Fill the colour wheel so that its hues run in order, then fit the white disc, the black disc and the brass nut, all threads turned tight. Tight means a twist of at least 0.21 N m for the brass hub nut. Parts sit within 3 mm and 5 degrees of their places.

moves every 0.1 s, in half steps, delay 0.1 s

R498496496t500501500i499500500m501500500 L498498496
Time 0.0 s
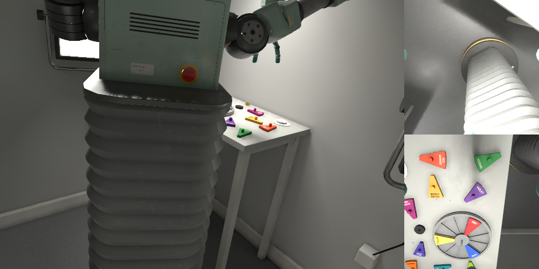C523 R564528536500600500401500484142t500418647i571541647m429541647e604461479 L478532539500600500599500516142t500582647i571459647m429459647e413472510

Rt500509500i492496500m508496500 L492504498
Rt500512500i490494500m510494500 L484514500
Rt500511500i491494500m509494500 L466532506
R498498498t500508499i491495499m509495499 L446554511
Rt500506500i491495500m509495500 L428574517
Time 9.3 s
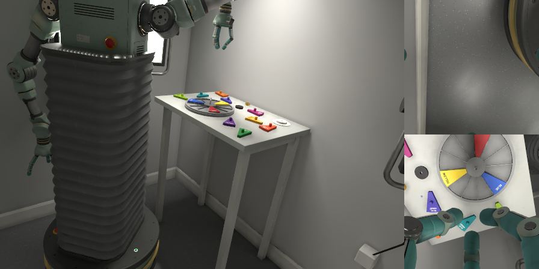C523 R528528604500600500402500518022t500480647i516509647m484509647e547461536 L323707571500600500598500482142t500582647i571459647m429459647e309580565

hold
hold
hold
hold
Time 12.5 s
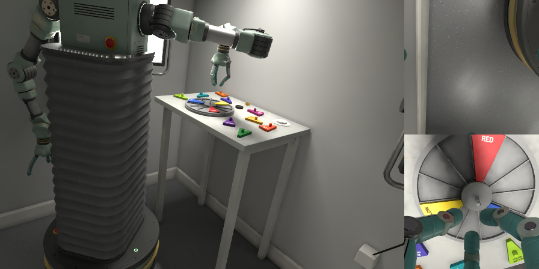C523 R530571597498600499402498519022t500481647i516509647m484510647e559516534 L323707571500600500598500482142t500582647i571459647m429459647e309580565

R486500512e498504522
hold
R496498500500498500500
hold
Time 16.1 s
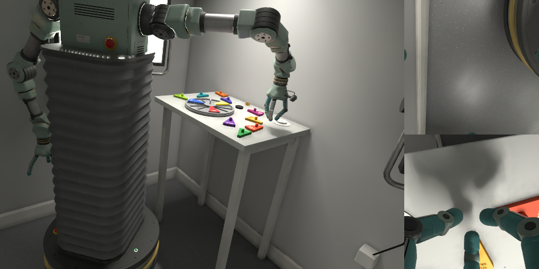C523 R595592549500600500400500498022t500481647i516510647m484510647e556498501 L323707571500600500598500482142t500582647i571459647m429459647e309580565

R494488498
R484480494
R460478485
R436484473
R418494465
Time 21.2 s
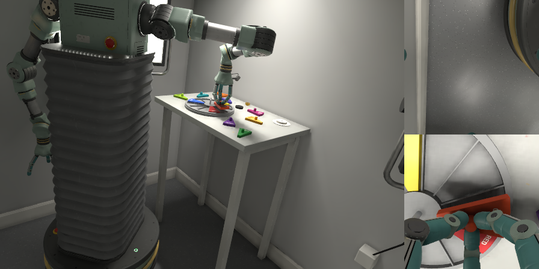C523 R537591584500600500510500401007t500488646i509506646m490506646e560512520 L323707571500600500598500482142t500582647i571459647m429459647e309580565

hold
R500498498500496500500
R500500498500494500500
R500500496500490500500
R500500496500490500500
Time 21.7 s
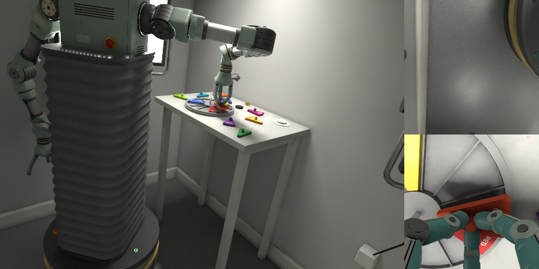C523 R538592584500600500513500401007t500488646i509506646m490506646e560512520 L323707571500600500598500482142t500582647i571459647m429459647e309580565

R500502496
R498506498
R498514498
R498520498
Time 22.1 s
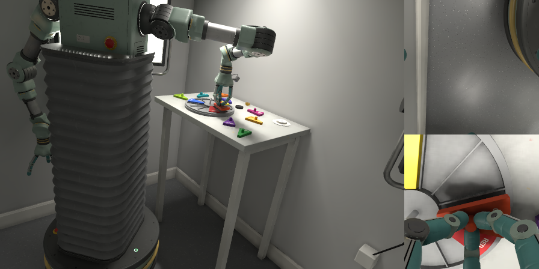C523 R538593584500600500517500401007t500488646i509506646m490506646e560513521 L323707571500600500598500482142t500582647i571459647m429459647e309580565

R500520498
R500516498
R500510498i487491492m514492491
R498504498
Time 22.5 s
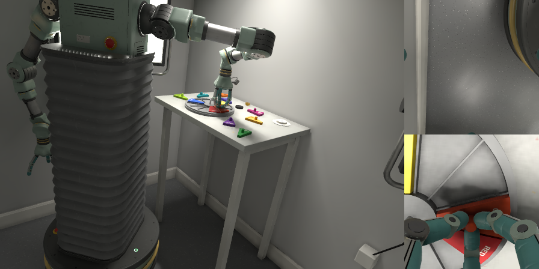C523 R538597584500600500516500401007t500488646i509506646m490506646e560514521 L323707571500600500598500482142t500582647i571459647m429459647e309580565

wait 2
R498498498t500506497i493495496m507496496
R498496498t500501500i499500500m500500501
R498494498t500498500i501501500m499501500
R498492498t500497500i502501500m498501500
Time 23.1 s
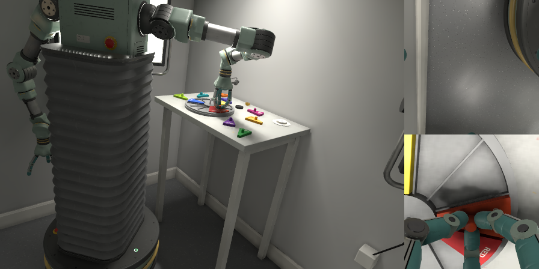C523 R538596584500600500516500401010t500486646i511507647m489507647e560514521 L323707571500600500598500482142t500582647i571459647m429459647e309580565

R498484498t500496499i503502499m497502499
R504474498
R522462490502498498500t500498500i504502500m497502500
R546456481502494498500m497501501
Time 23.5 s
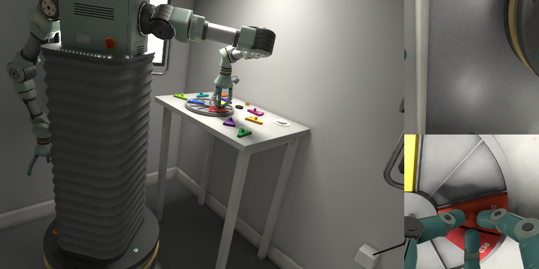C523 R539593584500600500517500401017t500482645i513508646m486508646e560512520 L323707571500600500598500482142t500582647i571459647m429459647e309580565

R574464469500490500500t500499501m497501501
R593478463500490500500
R605492459500488500500
R609496456500488500500i501500500
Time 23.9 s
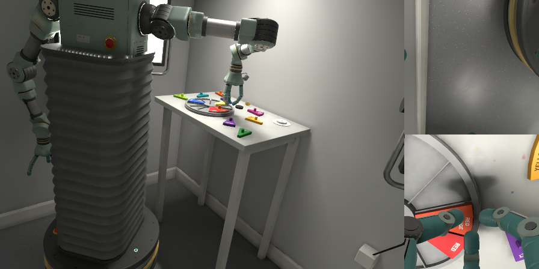C523 R554589578500600501523501403021t500481646i515509646m484509647e559503513 L323707571500600500598500482142t500582647i571459647m429459647e309580565

R609498456500488500500e494476470
R607498457500488500500
R597500461500488498500
R586504465500490498500
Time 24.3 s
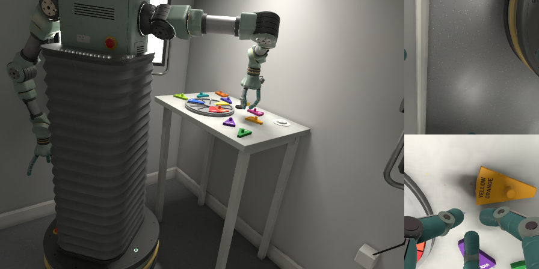C523 R573589571500600501530501405021t500481646i516509646m484509647e558499508 L323707571500600500598500482142t500582647i571459647m429459647e309580565

R558510475500492498500
R534514486
R512512494
hold
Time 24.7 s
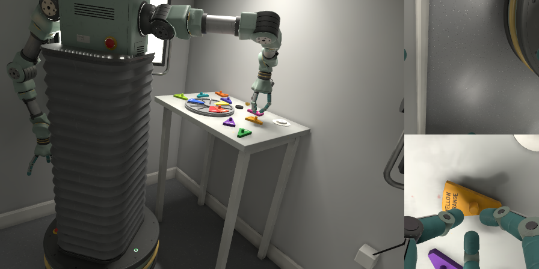C523 R581591567500600501533500406021t500481646i516509646m484509647e558500509 L323707571500600500598500482142t500582647i571459647m429459647e309580565

hold
hold
R496502498
R498510498
R498524498
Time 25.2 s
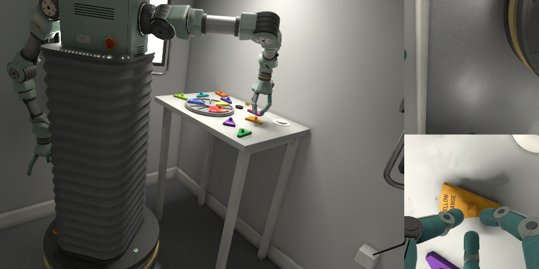C523 R581593567501600501533500406021t500481646i516509646m484509647e558500509 L323707571500600500598500482142t500582647i571459647m429459647e309580565

R498534498498500500500
R498534498
R498524498
R498512498
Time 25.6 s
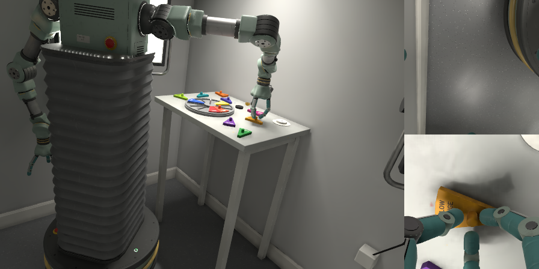C523 R581599567500600500533500406021t500481646i516509646m484509647e559503511 L323707571500600500598500482142t500582647i571459647m429459647e309580565

hold
hold
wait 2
Rt500504500i497499500m504498500
R498496498500502500500t500505500i497498500
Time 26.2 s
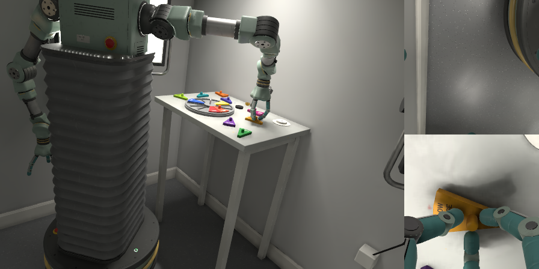C523 R581599567500600500533500406020t500482646i516509646m484509647e559504512 L323707571500600500598500482142t500582647i571459647m429459647e309580565

Rm505497500
R498496498500504500500t500504500i497498500m504498500
R498494498i497498500
R498492498t500501500i499500500m501499499
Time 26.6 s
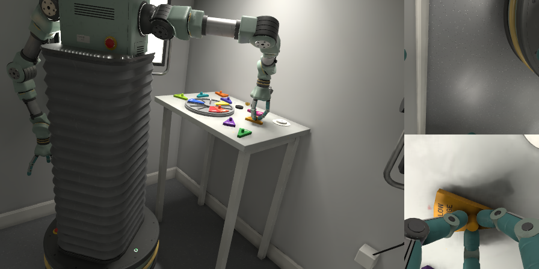C523 R581599567500600500531499405011t500487647i513507647m489507647e559504512 L323707571500600500598500482142t500582647i571459647m429459647e309580565

R498482500t500506497i492496496m509495495
R498468500500506500500t500512493i485492490m516491489
R494448504502526500500t500513493i485491490m517491490
R486434508500550500500t500507496i491494494m510495494
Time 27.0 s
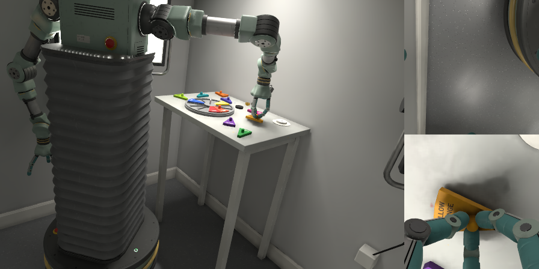C523 R581595567500600500527500404007t500489646i511507645m490505645e558502510 L323707571500600500598500482142t500582647i571459647m429459647e309580565

R472436520500570500500t500508496i490494495m511494494
R458448535500582500500i490494494
R445468545500586500500i489493494
R439484551500588500500t500510495i487492492m514493492
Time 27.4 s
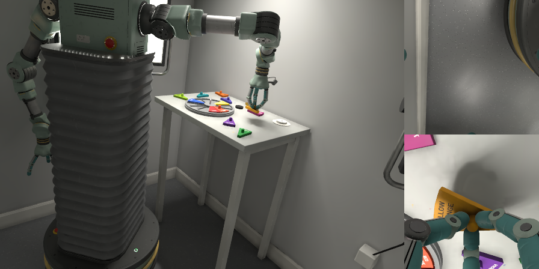C523 R575586573500600500481500402008t500489646i511507645m490505646e558500510 L323707571500600500598500482142t500582647i571459647m429459647e309580565

R439492553500588500500t500512494i485491491m515492491
R439496553500588500500t500513493i484490490m517491489
R437496553500588500500
R435498553500588502500
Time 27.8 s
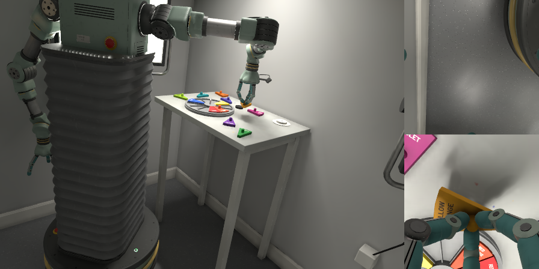C523 R565585582500600499434500425007t500489646i511506645m491505645e559506515 L323707571500600500598500482142t500582647i571459647m429459647e309580565

R437496553500588502500m516491490
R437496553500588500500
R437498553500588500500
R437500551500586500500e499540554
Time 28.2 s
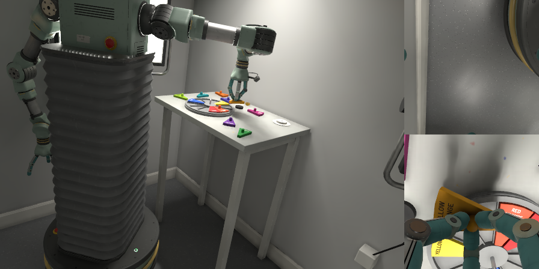C523 R554585592499600500405499469007t500489646i511506645m491505645e560514523 L323707571500600500598500482142t500582647i571459647m429459647e309580565

R443508549500584500500e497536554
R449516543500576500500
R462526531500554500500
R478530514500530500500
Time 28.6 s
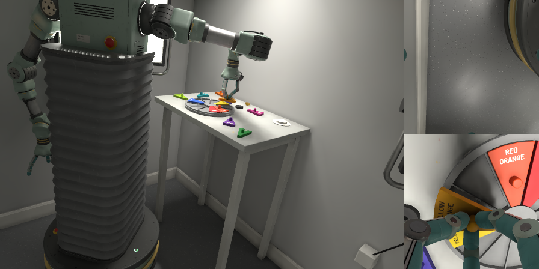C523 R544589601499600500401499517007t500489646i511506645m491505645e559520532 L323707571500600500598500482142t500582647i571459647m429459647e309580565

R492522504500512500500t500508496i490493494m510495494
hold
hold
Rm511495494
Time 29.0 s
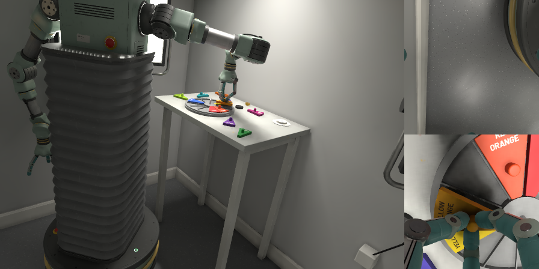C523 R544591601499600500402499520007t500489646i511506645m490505646e559522533 L323707571500600500598500482142t500582647i571459647m429459647e309580565

hold
hold
R500498498502498500500
R500498498502494500500
R500500500500490500500
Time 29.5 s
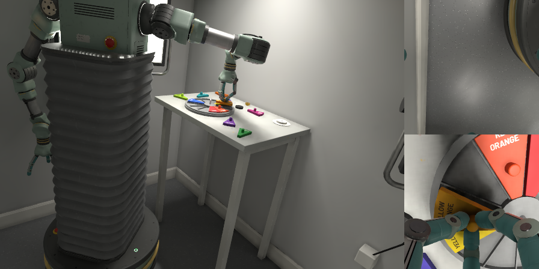C523 R544591601499600500402499519007t500489646i511506645m490505646e559521533 L323707571500600500598500482142t500582647i571459647m429459647e309580565

R500500500500490500500
R500502500
R500506500500496498500
R500512498
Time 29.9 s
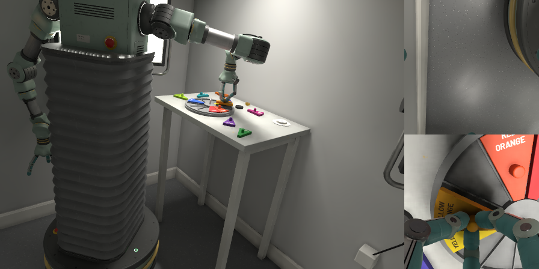C523 R544592601499600500401499515007t500489646i511506645m490505646e559522533 L323707571500600500598500482142t500582647i571459647m429459647e309580565

R498520498
R498520498
R498518500
hold
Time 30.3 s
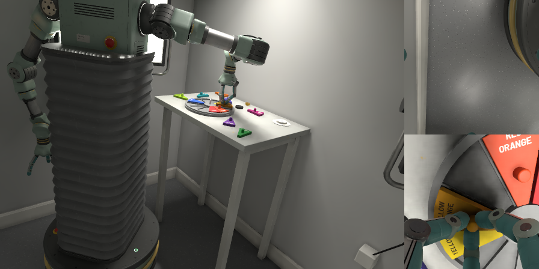C523 R544596601500600500401500514007t500489646i511506645m490505646e558523534 L323707571500600500598500482142t500582647i571459647m429459647e309580565

R500502498
hold
hold
hold
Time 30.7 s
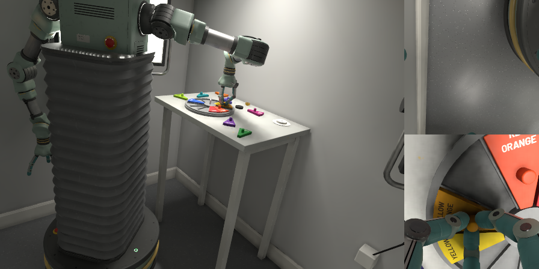C523 R544597601500600500401500514007t500489646i511506645m490505646e558524534 L323707571500600500598500482142t500582647i571459647m429459647e309580565

hold
R500498498
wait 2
Rt500504498i495496497m505497497
R498496498t500499500i499500500m500499500
R498494498t500498500i501501500m499501500
R498490498t500497500i502501500m498501500
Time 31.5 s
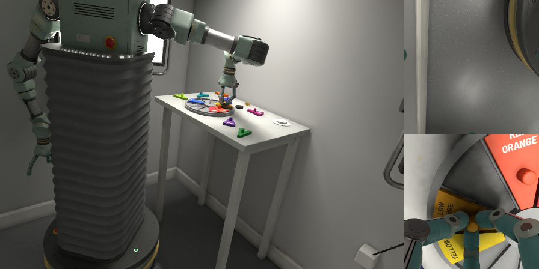C523 R544596601500600500401500514011t500487646i513507646m489506646e558524534 L323707571500600500598500482142t500582647i571459647m429459647e309580565

R500480498t500497500i503502500m497502500
R496466500
R478446508t500497500m497502500
R452434521500498500500m497502500
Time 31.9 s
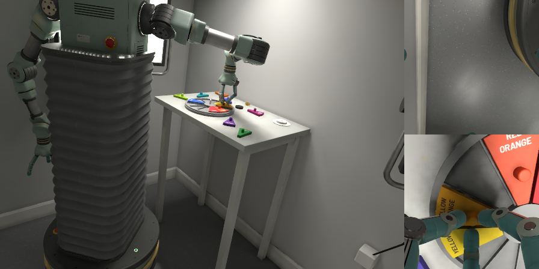C523 R544592602500600500401500514017t500484646i515509646m486507646e559522534 L323707571500600500598500482142t500582647i571459647m429459647e309580565

R420444535500496500500t500498500
R397466547500496500500i501500501
R383486556500494500500t500499501
R379494560
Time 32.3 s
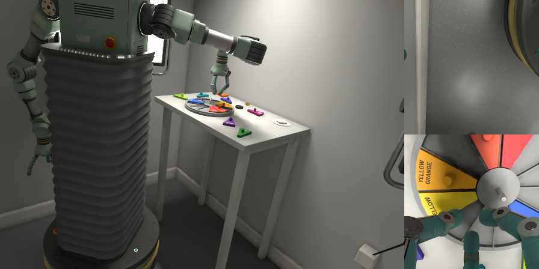C523 R528585609500600500401500512020t500482646i516509647m484509646e556526545 L323707571500600500598500482142t500582647i571459647m429459647e309580565

R377496560500494500500
R377498558
R377498558500496500500
R381500556500496500500
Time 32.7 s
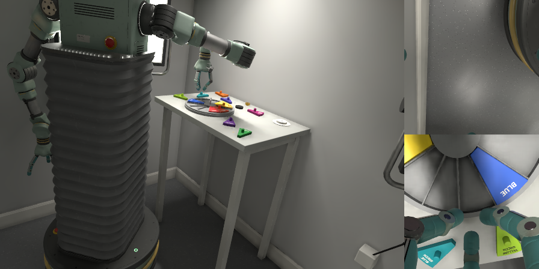C523 R506585620500600500400500509021t500481647i516509647m484509646e548532565 L323707571500600500598500482142t500582647i571459647m429459647e309580565

R389510552500494500500
R405524545
R436534529e459520549
R468534512502498502500e480508522
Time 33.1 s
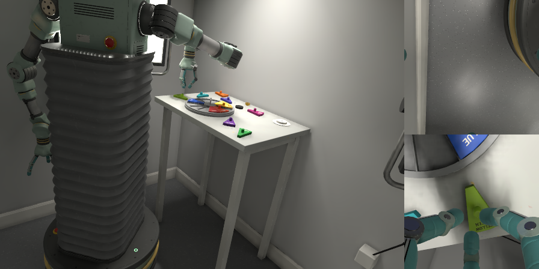C523 R489588629500600499400500506021t500481647i516509647m484509646e538537579 L323707571500600500598500482142t500582647i571459647m429459647e309580565

R492522502
R500510496
hold
R502500496500500500500
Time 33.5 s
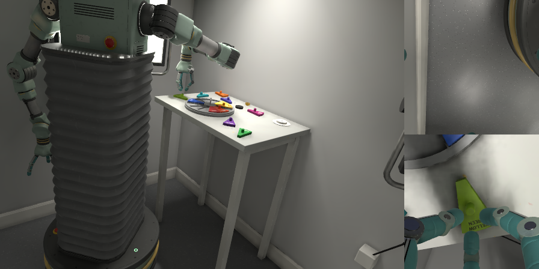C523 R488591629499600500400499505021t500481647i516509647m484509646e538537580 L323707571500600500598500482142t500582647i571459647m429459647e309580565

R500498498
hold
R500504500
R502512500
R502526500500500498500
R502536500
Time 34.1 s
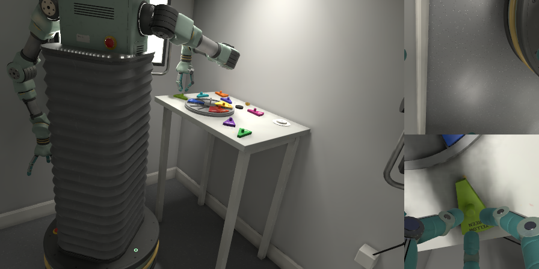C523 R488593630500600500400500506021t500481647i516509647m484509646e537538580 L323707571500600500598500482142t500582647i571459647m429459647e309580565

R502536500
R502526498
R500512498
hold
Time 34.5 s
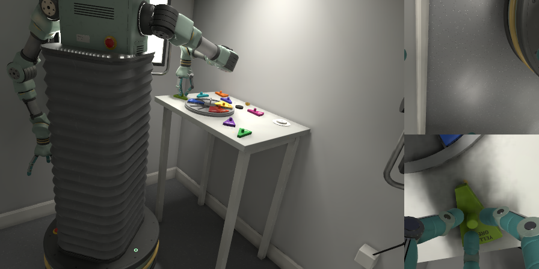C523 R488599630500600500400501506021t500481647i516509647m484509646e536541579 L323707571500600500598500482142t500582647i571459647m429459647e309580565

hold
hold
R500498498500502500500t500505500i496498500m503499501
Rt500506500i495498500m503498501
R500498498500504500500t500506500i495497500m504498501
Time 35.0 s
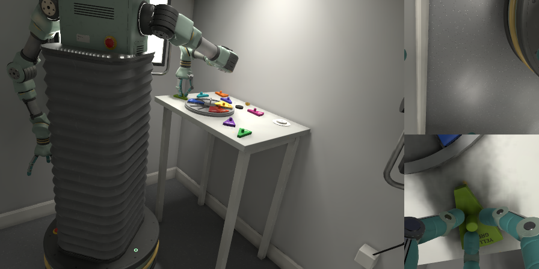C523 R488599630501600500400501506016t500485647i514508647m486508647e536541579 L323707571500600500598500482142t500582647i571459647m429459647e309580565

Rt500502499i498499499m503498499
R500496498t500505497i493496496m507496496
R500494498t500509496i489494494m511494494
R500484498t500507497i491495495m508495495
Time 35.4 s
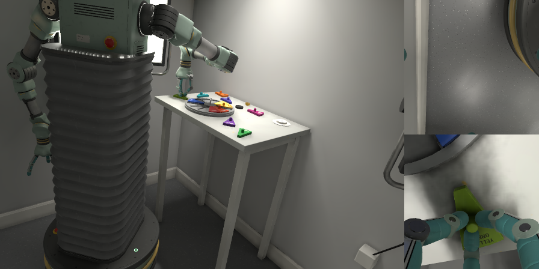C523 R488599630501600500400501508009t500488646i511506646m489506646e536541579 L323707571500600500598500482142t500582647i571459647m429459647e309580565

R504470498500504500500t500509496i488493494m511494494
R512444494500520500500
R528424490500540500500
R562430477500562500500
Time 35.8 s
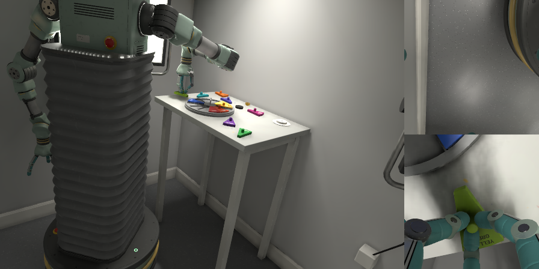C523 R490591629501600500402501518008t500489646i510506646m489506646e538537579 L323707571500600500598500482142t500582647i571459647m429459647e309580565

R594452467500574500500
R615478458500580500500
R623490456500580500500
R623496456500580500500
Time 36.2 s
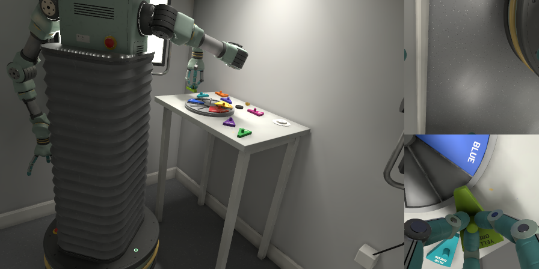C523 R508585623500600500420500560008t500489646i510506646m489506646e547534566 L323707571500600500598500482142t500582647i571459647m429459647e309580565

R623500458500580500500
R613508460500576500500
R600518465500566500500
R564528475500544498500
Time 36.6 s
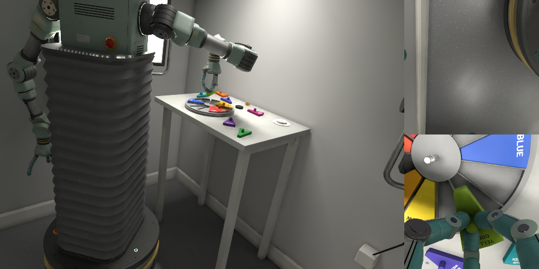C523 R528587616500600500456500590008t500489646i510506646m489506646e553533551 L323707571500600500598500482142t500582647i571459647m429459647e309580565

R532530488500522498500
R508522496
hold
hold
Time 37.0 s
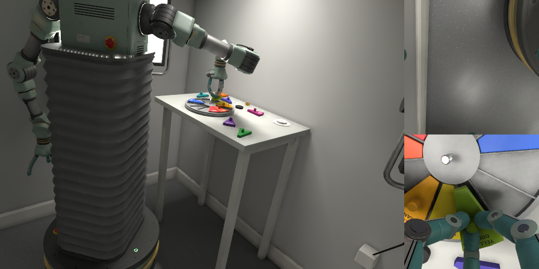C523 R533592615500600499465501594008t500489646i510506646m489506646e554535548 L323707571500600500598500482142t500582647i571459647m429459647e309580565

hold
hold
R498502498500502500500
R498508498i489492493
R496516498
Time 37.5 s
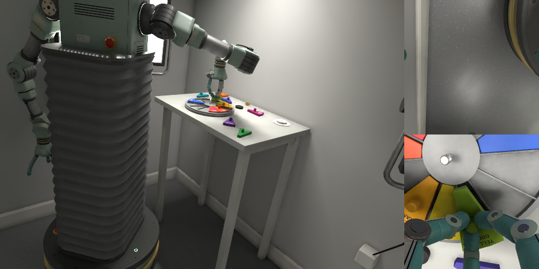C523 R533592615500600500465501594008t500489646i510506646m489506646e553535548 L323707571500600500598500482142t500582647i571459647m429459647e309580565

R498520498
R498520498
R500516498
hold
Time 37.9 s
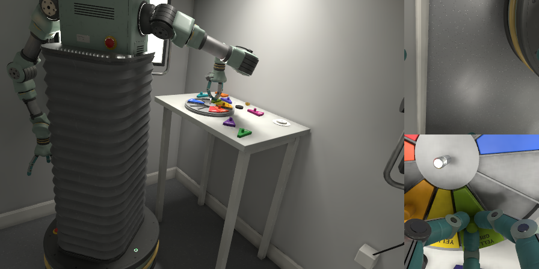C523 R532596615500600499466501594008t500489646i510506646m489506646e553537548 L323707571500600500598500482142t500582647i571459647m429459647e309580565

hold
R498498498
hold
hold
Rt500505498i494496497m506497497
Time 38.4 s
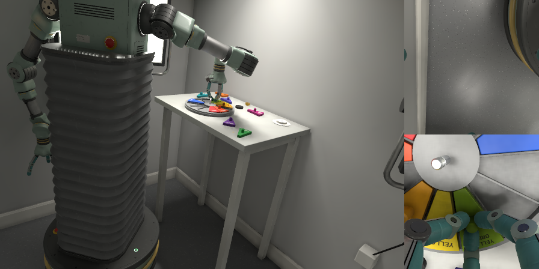C523 R532597615500600499466501594008t500489646i510506646m489506646e553537548 L323707571500600500598500482142t500582647i571459647m429459647e309580565

R498496498t500501500i500500501m501500500
R498494498t500498500i501501500m499501500
R500490498t500497500i502501500m498501500
R500480498t500496499i503502499m497502499
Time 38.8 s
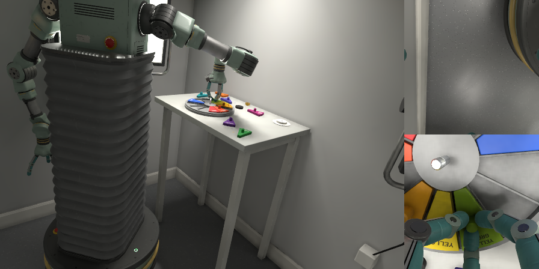C523 R532596615500600499466501594012t500487646i512507647m488507646e553537548 L323707571500600500598500482142t500582647i571459647m429459647e309580565

R500466494t500496500i503502500m497502500
R506446476i503502500
R513434452t500498500
R523444416t500498500i502501500
